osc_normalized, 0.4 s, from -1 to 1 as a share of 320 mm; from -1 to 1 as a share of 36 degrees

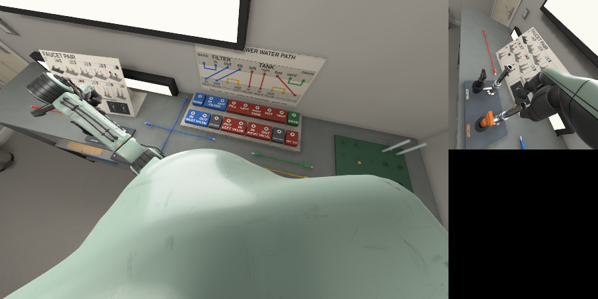R 687 373 1093, 3 -2 -100, 98 20 2, 0, tips 7 45 149, 33 64 149, 8 53 86, -14 49 77. Base. Camera 86 -20 1641, 38 -14 -91, -34 -94 0

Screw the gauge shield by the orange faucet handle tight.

[0.000, 0.000, 0.000, 0.000, 0.000, 0.000, 1.00, 0.007, 0.006, -0.008, -0.009, -0.002, -0.006, 0.000, 0.000, 0.000, 0.000, 0.000, 0.000, 0.000, 0.000, 0.000]
